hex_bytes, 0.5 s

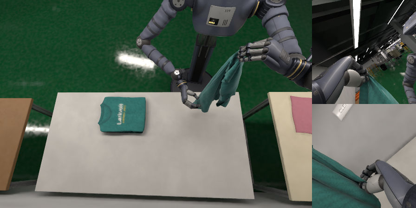R 189 939 338, 87 8 -49, -49 0 -87, 8, tips 15 36 124, 21 61 125, 4 58 125, -13 55 122, -28 57 109. L 263 505 365, -70 57 42, 49 82 -30, 0, tips 15 -39 125, 21 -52 126, 3 -48 125, -12 -47 122, -28 -49 110. Base. Camera 2107, -6 94 34, 100 6 0

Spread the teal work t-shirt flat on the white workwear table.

800800800800800800FFE8018678048007AA8038007A68067FF7B78027FA7AF802800800800800800800FFF800800800800800800800800800800800800800800800800800800
